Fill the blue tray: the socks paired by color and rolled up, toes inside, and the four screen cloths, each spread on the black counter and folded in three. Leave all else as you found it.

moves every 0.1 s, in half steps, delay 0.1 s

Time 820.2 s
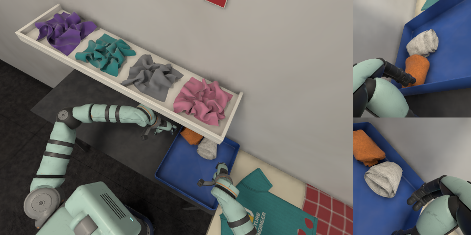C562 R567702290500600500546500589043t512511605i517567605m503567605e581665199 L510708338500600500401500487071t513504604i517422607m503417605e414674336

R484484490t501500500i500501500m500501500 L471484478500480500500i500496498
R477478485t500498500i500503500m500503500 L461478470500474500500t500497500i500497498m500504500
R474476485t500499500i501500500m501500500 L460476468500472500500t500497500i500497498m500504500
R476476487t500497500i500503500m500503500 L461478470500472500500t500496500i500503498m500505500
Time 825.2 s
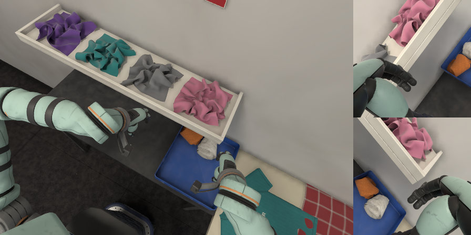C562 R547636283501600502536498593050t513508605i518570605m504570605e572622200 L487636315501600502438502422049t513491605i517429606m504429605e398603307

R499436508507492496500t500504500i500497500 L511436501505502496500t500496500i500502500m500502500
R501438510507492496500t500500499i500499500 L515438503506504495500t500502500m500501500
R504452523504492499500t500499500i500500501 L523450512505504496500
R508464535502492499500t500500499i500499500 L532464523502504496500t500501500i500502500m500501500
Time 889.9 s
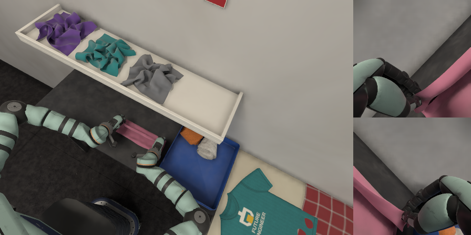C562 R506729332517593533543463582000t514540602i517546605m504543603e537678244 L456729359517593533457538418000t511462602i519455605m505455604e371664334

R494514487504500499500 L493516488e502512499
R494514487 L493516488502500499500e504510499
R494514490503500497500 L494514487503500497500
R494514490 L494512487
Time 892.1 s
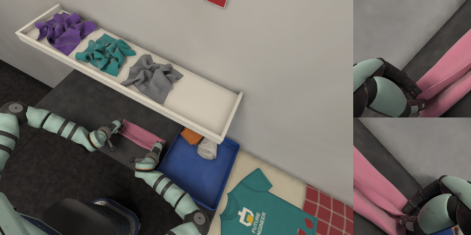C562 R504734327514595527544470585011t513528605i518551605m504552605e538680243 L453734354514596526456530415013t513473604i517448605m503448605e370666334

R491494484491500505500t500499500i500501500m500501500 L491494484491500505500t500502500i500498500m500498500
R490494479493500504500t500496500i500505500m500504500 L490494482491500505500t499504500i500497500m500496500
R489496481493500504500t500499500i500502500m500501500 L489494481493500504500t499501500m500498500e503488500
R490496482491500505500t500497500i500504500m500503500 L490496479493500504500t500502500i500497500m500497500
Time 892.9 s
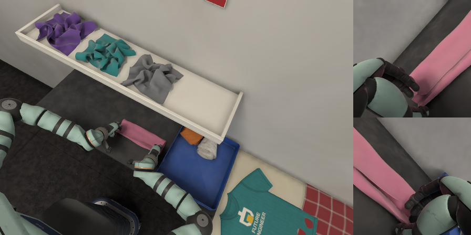C562 R501733321507599514543484589024t512521605i517558605m504558605e540677242 L450732348508599514451516414026t513480604i517441605m503441605e368660335

R502470493488478505500t500498500m500502500 L493470501490522506500t500502500i500499500m500499500
R505470493488478505500m500501500 L493470501491522508500t500501500m500499500
R505472493488476505500i500501500m500501500 L494472500491524508500t500501500i500499500m500499500
R507476499488474502500 L495476504492528506500t500501500
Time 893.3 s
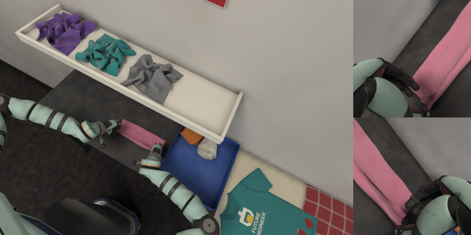C562 R502726319502600505525494597029t512519605i517560605m504560605e544667239 L448726348503600505435505424029t513481604i517440605m503440605e363651334

R509480505492470499500t500499500i500501500m500501500 L498480510495532507500t500502500i500498500m500499500
R511480507493466498500i500501500e504472499 L499482514496534508500i500499500m500499500e503468497
R511482507492466499500t500498500i500502500m500502500e503472500 L500480513496534508500i500499500m500498500
R511482507492466499500i500501500m500501500e500478503 L500480513495534507500i500499500m500499500
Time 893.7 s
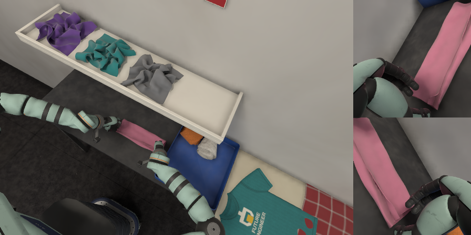C562 R504722320502600499501501600030t512518605i518561605m504561605e545661238 L447722350498600501418499442031t512483604i517439605m503439605e363644333

R511480507494466500500i500501500m500501500 L500482513497534505500t500501500m500499500
R511482507494466500500 L500482513498534507500
R511482507492466499500t501499500i500501500m500501500 L499482511498534507500t500501500i500499500m500499500
R511482507492466499500 L499482511498534507500
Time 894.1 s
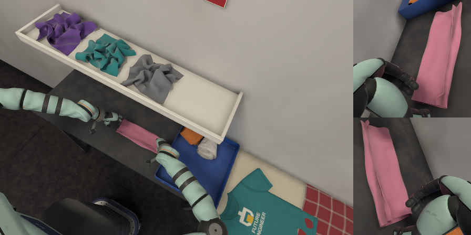C562 R506719322503600494476507597033t512517605i518562605m503562606e545658239 L448719353493600499407493465033t512484604i517438605m503438605e364640333

R509482508493466498500t500498500i500502500m500502500 L500482513496534508500t500502500i500499500m500498500
R509482508493466498500i500501500 L500482513496534508500i500499500m500499500
R509482505493468498500t500499500 L501482510497532505500
R507488502496480498500 L498488504498520504500
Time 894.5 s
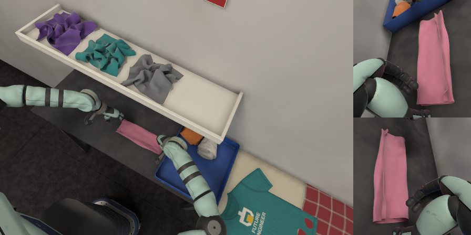C562 R509716324506599489452512587036t513515605i518564605m503564606e543658241 L448715356487599499401487490036t512485604i518437605m503436605e365644334

hold
L499496496500502500500
hold
L499498498
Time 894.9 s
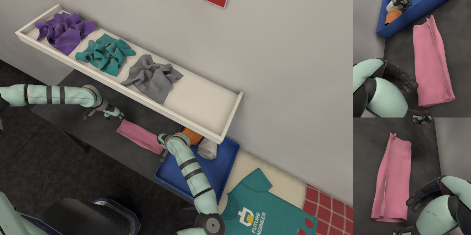C562 R510715324507599488447514584036t513515605i518564605m503564606e543658242 L448714357486599499401486497036t512485604i518437605m503436605e365644334

R497498500500498500500t500501500i500499500m500499500 L500502500t501499500i500501500
R494504505503490503500 L506516500499512493500m500501500
R490512513507482505500t500502500i500498500m500498500 L511530504498524486500t500498500i500502500m500502500
R489516517508478506500t500505499i500498499m500498499 L515538506498530486500t500496500i500503500
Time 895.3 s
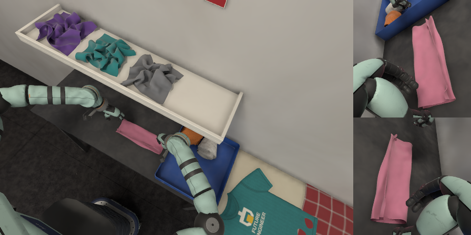C562 R509715325507599489444513582035t513516605i518563605m503564606e543659243 L448716357488599500401488500036t513485604i518437605m503436605e366647334

R487516516508478506500t500502500i500498500m500497500 L516540507498530486500t500498500i500502500m500502500
R489516515507478505500t500504500i500498500 L516538507499530483500t500496500i500503500
R489514512507478505500t500507499i500496500m500497500 L514536504500528484500t501492499i500506499m500503500
R492508506t500499500i500500501m500499500 L508534501499520490500t500499500i500499500m500501500
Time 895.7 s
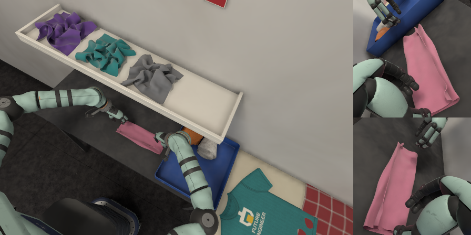C562 R507720329504600495431506572030t513519604i517561605m503561605e540666246 L452725359499600499403500523030t513482604i517440605m503439605e368661335

R497502500503496500500i500501500 L504530499499510493500t500502500i500498500
Rm500501500 L503526497499506496500m500499500e517524496
L503524497499506496500
R499496498 L502526499499506496500
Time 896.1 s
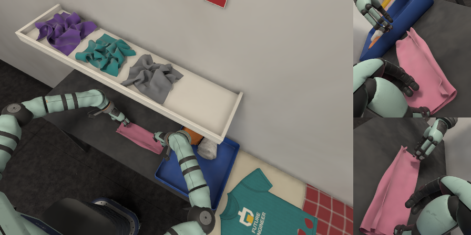C562 R506721330503600498426503568029t513519604i518560605m504560605e539668246 L454733359505600498406506534029t513481604i518440605m503440605e371669334

L500524497499504496500
L500514497500502497500
L500502497
hold
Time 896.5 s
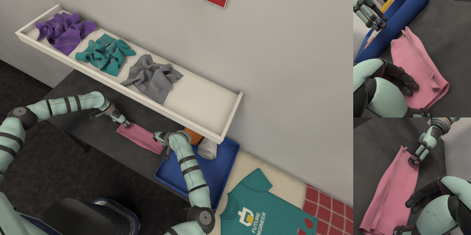C562 R506721331503600498426503568030t513518604i518561605m503561605e539668247 L455738359508600497407509537031t513482604i518439605m503439605e373673333

hold
Lt500497500i500502500m500502500
Lt500495500i500503500
Lt501489498i500507499m500503499
Lt501485497i500508498m500504499
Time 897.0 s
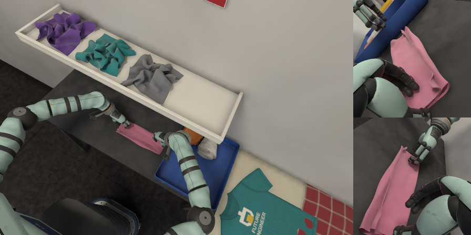C562 R506721331503600498426503568030t513518604i518561605m503561605e539668247 L455738359508600497407508537029t513482604i517441605m503440605e373673333

Lt501484496i500509498m500505499
Lt501487496i500508498m500506499
L500496497t501491497i500507498m500505499
Lt500493498i500506498m500505499
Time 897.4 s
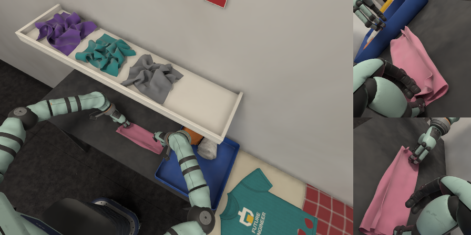C562 R506721331503600498426503568030t513518604i518561605m503561605e539668247 L455738359508600497407509537007t514467601i518449604m503445604e373674333

Li500505498
Lt500494498i500506498m500504499
Lt500493498i499507498m500504499
L500496497m500504499
Lt501492497m500504499
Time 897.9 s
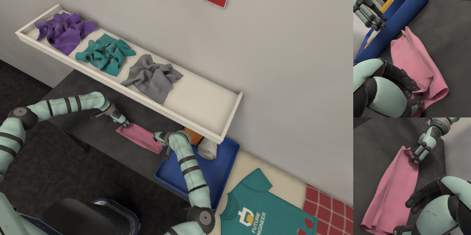C562 R506721331503600498426503568030t513518604i518561605m503561605e539668247 L455738359508600497407509537002t514464601i517451603m503448604e373674333

Li500508498m500505499
Lt501491497
hold
Lt501490496i500509497m501505498
Lt501489496m501506498
Li499510497
hold
Li499510496
Lt501488495i500510496m500506498
hold
L494494500
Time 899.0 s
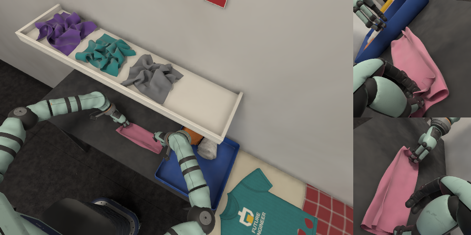C562 R506721331503600498426503568030t513518604i518561605m503561605e539668247 L455738359508600497407509537001t514465602i518452605m504451605e374673333

L488490502i499510496
L485488504t501487495
L485488504
L491490502
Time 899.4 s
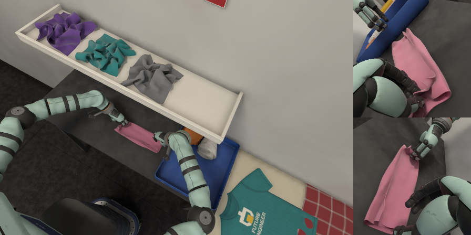C562 R506721331503600498426503568030t513518604i518561605m503561605e539668247 L453736361508600497407509537001t514465602i517452605m504452605e372673333

Li500511496m500506498
hold
hold
Lt501486494m500506497
Li498511495
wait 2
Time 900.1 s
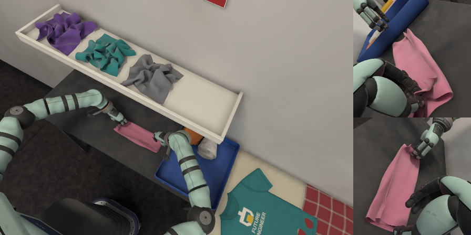C562 R506721331503600498426503568030t513518604i518561605m503561605e539668247 L452736361508600497407509537000t514465603i518452605m503452605e371672333

R499500498
R500516503504492505500
R501534507509484511500
R502542509510482512500
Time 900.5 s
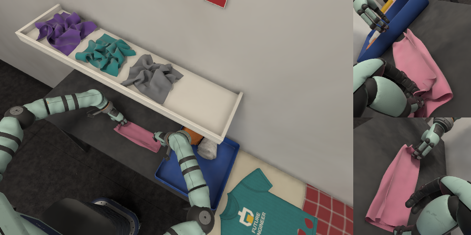C562 R506724331500600500424500564030t513518604i518561605m503561605e538672247 L452736361508600497407509537000t513465603i517452605m503452605e371672333

R503540510510484512500
R500532506506490508500
R497524500504496505500
R499520498
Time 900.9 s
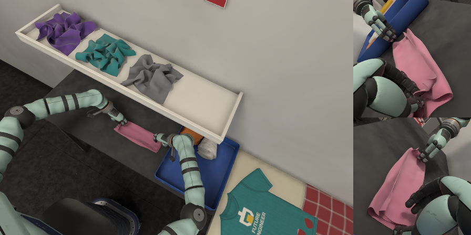C562 R506732334492600505418491556030t513518604i518561605m503561605e534679248 L452736361508600497407509537000t513465603i517452605m503452605e371672333

R499520498501500502500
R499518498503498503500
R497516500
R499510498
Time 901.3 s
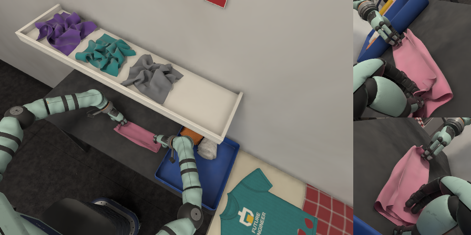C562 R506737334490599506417488555030t513518604i518561605m503561605e532683249 L452736361508600497407509537000t513465603i517452605m503452605e371672333

hold
hold
hold
hold
Rt500501500m500499500 L500498497
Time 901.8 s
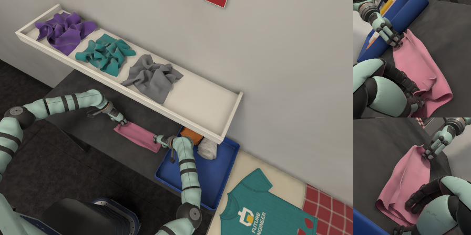C562 R506738334490599506417488555030t513518604i518561605m503561605e532683249 L452736361508600497407509537000t513465603i517452605m503452605e371672333

Rt500506499i500497499m500498499
Rt501512498i500493499m500496499 L502498499
R496504498t501512498 L503498497
Rt501516496i500492498m500495499
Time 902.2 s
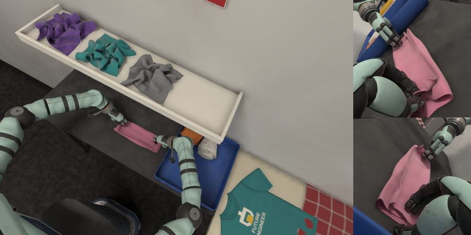C562 R506738334490599506417488555022t513523603i518557604m504558605e532683249 L453736361508600497407509537000t513465603i517452605m503452605e372673333

R496500498t501510498i500494499m500496499 L500496497
Rt501510497i500493498m500495499 L500496497
Rt501508498i500494499m500495499
R499498498i500494499m500495500 L502498496
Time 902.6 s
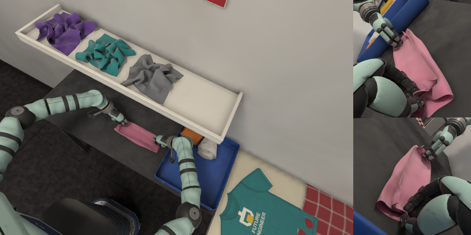C562 R505738334490599507417488555004t514535601i518550603m504554604e532684249 L453736361508600497407509537000t513465603i517452605m503452605e372673333

Rt500506498m500495499 L502498496
R497498497t500506498i499493499 L502498496
R497498497t501508497i499493498m500496499
Ri499492497 L502496496
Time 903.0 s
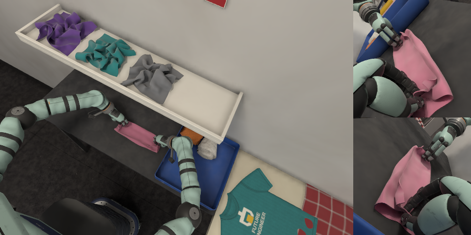C562 R505738334490599507417488555001t513536601i517549604m503550603e532684249 L454736360508600497407509537000t513465603i517452605m503452605e372673333

Rt501509497i500492497m500496500 L502496496
R499500498
L500498497
Rt501510496i500491497m500496499
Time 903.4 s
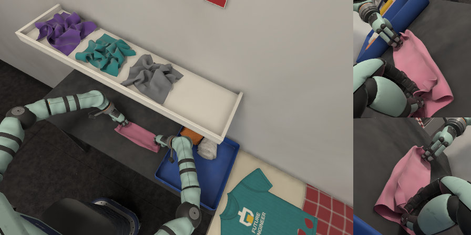C562 R505738334490599507417488555000t513536602i518549604m503548604e531684249 L454736360508600497407509537000t513465603i517452605m503452605e372673333

hold
hold
R497486497499500498500i499490497 L499486498
R497474497499500496500t501511496e505478506 L500476497501500502500
R496468498498500494500e505472509 L500472497501500504500
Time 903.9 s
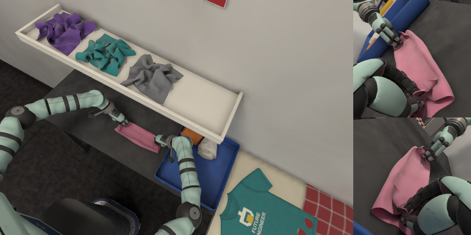C562 R505737334491599506417489555000t513536602i517548604m503547604e532683249 L454735360508600497407509537000t513465603i517452605m503452605e372672333

R497464497496500495500i500490496m501496498 L499472498501500504500
R496466498496500495500t502512495m501495498 L499472498
R496468498496500495500 L500474497501500502500
R497480497497500497500m500495498 L500484497
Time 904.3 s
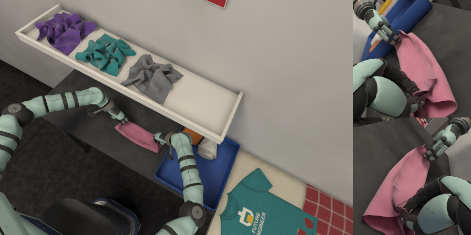C562 R504729334495600503417494555000t514536602i518548605m504547604e534676250 L454729360505600498407506537000t513465603i517452605m503452605e372668334

L499492498
R500496497
Ri499489496
hold
hold
hold
Rt501513495m500495498
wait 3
R497478484i498488495m500494497 L497478484e497482503
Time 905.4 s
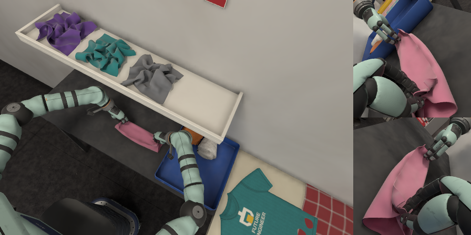C562 R504729334495600503417495555000t514536603i518548605m503547605e534676250 L454728360505600498407506537000t513465603i517452605m503452605e372667334

R496462470t501513494 L494462471
R498454463 L493454464
R498454463 L494454465
R496456464 L494456468
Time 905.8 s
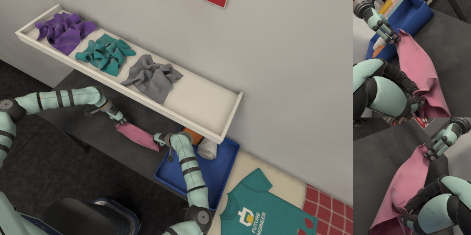C562 R504722330496600503417495555000t513536603i517548605m503547605e538672246 L453722356505600498407505537000t513465603i517452605m503452605e367662335

R497458466 L494458468
R499460459 L498460460
R502462449 L502462449500500503500
R503462445499500498500 L502462446
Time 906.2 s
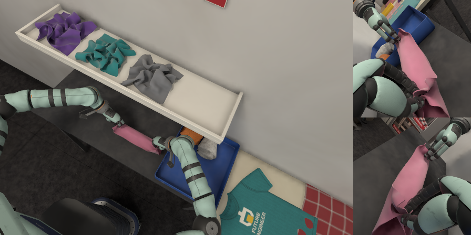C562 R503714322496600503417495556000t513536603i517548605m503547605e544667239 L453713348505600498407505537000t513465603i517452605m503452605e363655334

R503462445 L502462446
R502462446 L503464448e499470498
R501466452497498500500e513472466 L501468452e502468499
R501480470 L501478470500502503500e502484499
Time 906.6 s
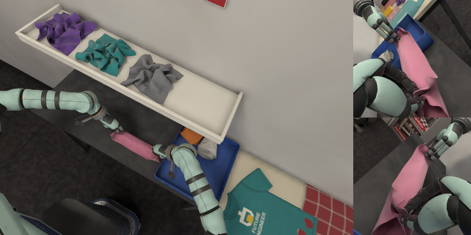C562 R504706310497600504417496556000t513536603i517548605m503547604e549661228 L453706337504600499407504537000t513465603i517452605m503452605e361648334

R501490489 L499490490e506498500
hold
L497498500499500498500
hold
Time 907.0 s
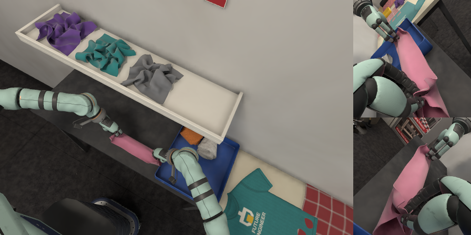C562 R505704306497600502417496555000t513536603i517548605m503547604e550659225 L454703333503600499407503537000t513465603i517452605m503452605e361646333

hold
hold
hold
hold
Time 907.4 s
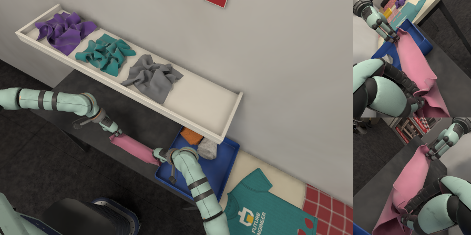C562 R505704306497600502417496555000t513536603i517548605m503547604e550659225 L453703333503600498407504537000t513465603i517452605m503452605e361646333

hold
B500498500
B500489500
B500477500
B500465500
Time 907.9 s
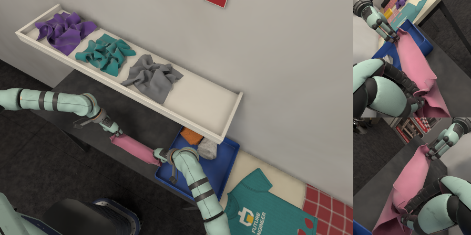C562 R506703305498600502417497555000t513536603i517548605m503547604e552659224 L455704332504600498407504537000t513465603i517452605m503452605e362646332

B500455499
B500447499
B500441499
B500437500
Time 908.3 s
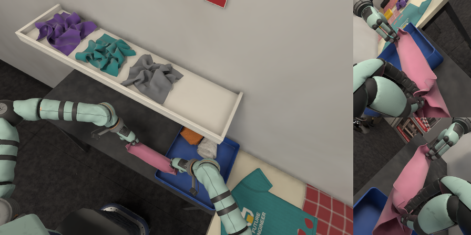C562 R529704293497600502417496555000t513536603i517548605m503547604e574659212 L478703320503600498407504538000t513465603i517452605m503452605e385646321

B500437500
B500438499
B500441499
B500447499
